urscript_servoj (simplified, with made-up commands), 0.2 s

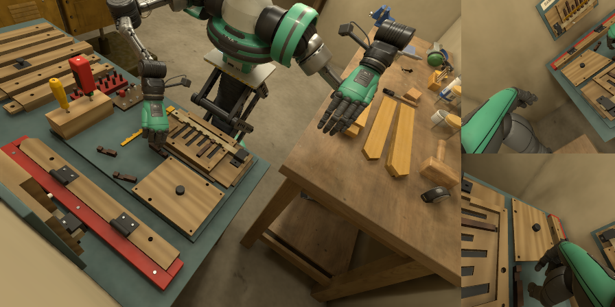R joints 80 28 -83 95 60 -54 14, 534 35 891, 10 -6 -99, 58 81 1, 11, tips 15 28 124, 15 66 125, 6 43 74, -10 40 66, -21 39 59. L joints -5 63 66 126 84 -111 12, 314 441 1141, 0 0 -100, -100 1 0, 96, tips 15 12 123, 21 -106 124, 4 -106 125, -13 -107 122, -28 -104 102. Torso joints 250. Base. Camera 907 410 1515, -61 -20 -77, -54 82 21
right: servoj([1.3982, 0.4952, -1.4548, 1.6568, 1.0528, -0.9497, 0.2456])
right: rq_move(224)
right: set_thumb([0.015, 0.028, 0.124])
right: set_index([0.015, 0.066, 0.125])
right: set_middle([0.006, 0.043, 0.074])
right: set_ring([-0.010, 0.040, 0.066])
right: set_little([-0.021, 0.039, 0.059])
left: servoj([-0.0900, 1.1000, 1.1512, 2.2064, 1.4672, -1.9349, 0.2092])
left: rq_move(0)
left: set_thumb([0.015, 0.012, 0.123])
left: set_index([0.021, -0.106, 0.124])
left: set_middle([0.004, -0.106, 0.125])
left: set_ring([-0.013, -0.107, 0.122])
left: set_little([-0.028, -0.104, 0.102])
set_torso([0.250])
set_base([0.000, 0.000, 0.0000])

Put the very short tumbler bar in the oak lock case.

right: servoj([1.3975, 0.5231, -1.4381, 1.6057, 1.0305, -0.9629, 0.3386])
right: set_thumb([0.016, 0.029, 0.124])
right: set_index([0.015, 0.065, 0.125])
left: servoj([-0.0907, 1.0990, 1.1509, 2.2070, 1.4664, -1.9348, 0.2087])
set_base([0.000, 0.000, 0.0002])
